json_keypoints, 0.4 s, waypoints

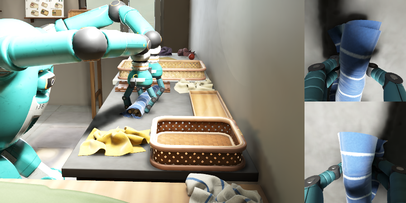R 513 -61 16, -1 0 -100, -98 20 1, 39, tips 0 -26 144, 12 30 146, -12 29 145. L 544 88 17, -2 0 -100, 99 -14 -2, 24, tips 0 20 146, 12 -21 147, -12 -21 147. Base. Camera 609 -1269 391, -4 96 -27, 100 4 0
{"right": {"points": [514.5, -61.0, 136.0, 541.5, -66.8, 15.6, 484.1, -55.2, 16.4], "thumb": [0.0, -26.5, 143.5], "index": [11.5, 29.8, 145.5], "middle": [-11.5, 28.7, 145.4]}, "left": {"points": [547.2, 87.8, 137.4, 566.2, 84.8, 16.9, 522.3, 90.8, 18.0], "thumb": [0.0, 20.3, 145.7], "index": [11.5, -21.1, 146.7], "middle": [-11.5, -21.2, 146.7]}, "base": [0.0, 0.0, 0.000]}

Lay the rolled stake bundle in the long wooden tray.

{"right": {"points": [512.1, -58.7, 134.0, 526.2, -62.0, 13.8, 495.2, -56.1, 14.1], "thumb": [0.0, -18.1, 143.2], "index": [11.5, 19.7, 145.3], "middle": [-11.5, 19.3, 145.2]}, "left": {"points": [548.8, 87.8, 135.1, 565.9, 84.7, 14.6, 524.5, 90.4, 15.8], "thumb": [0.0, 18.3, 145.2], "index": [11.5, -19.2, 146.3], "middle": [-11.5, -18.4, 146.2]}, "base": [-0.7, 0.9, 0.000]}
